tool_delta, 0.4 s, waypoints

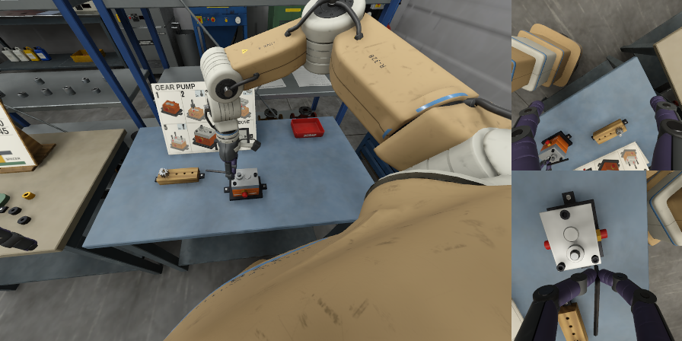R -74 452 336, -1 100 -7, -13 -7 -99, 0, tips 0 -8 145, 0 8 146. L -412 269 100, 0 100 0, -91 0 42, 126, tips 0 75 146, 0 -74 147. Base. Head -35 52. Camera 600, 0 79 61, 100 0 0

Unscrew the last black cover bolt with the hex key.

R500499506501498530500t500525484i500463474 L500500500 B500500500
